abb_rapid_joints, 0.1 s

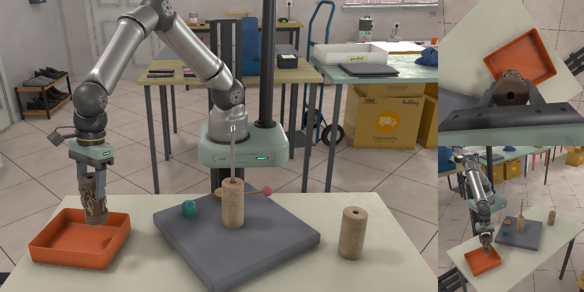R joints 58 37 32 91 -26 49 18, 523 -348 165, 14 -10 -99, -58 -81 0, 56. Torso joints 430. Base. Camera 1335 -32 641, -91 0 -41, 1 100 -2
MoveAbsJ [58.4,36.9,32.5,91.4,-25.8,49.0,18.3], vmax, fine, tool0;
g_MoveTo 55.6;
Set_torso [430.2];
Set_base [0.0,0.0,0.0];

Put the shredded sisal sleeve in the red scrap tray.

MoveAbsJ [57.8,41.7,29.6,88.4,-27.2,46.5,18.9], vmax, fine, tool0;
g_MoveTo 50.4;
